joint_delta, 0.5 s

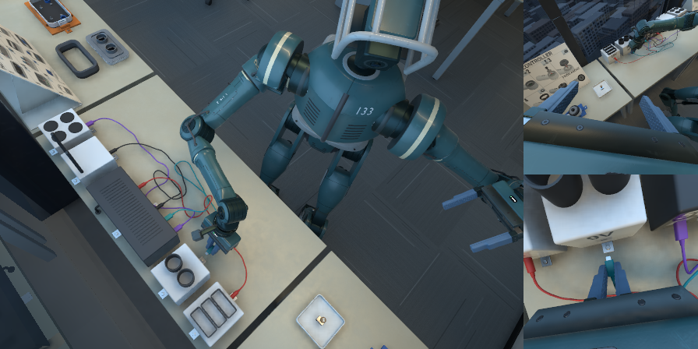R joints 53 27 -59 92 -141 96 70, 539 -147 49, 31 -11 -94, -33 -94 0, 14. L joints -11 69 69 122 -59 95 -37, 306 359 403, 57 -60 -56, -82 -45 -35, 110. Torso joints 331. Base. Camera 760 -4 1038, -46 -11 -88, -45 88 12

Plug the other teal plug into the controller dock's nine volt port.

R524486504426508470456486 B500500500
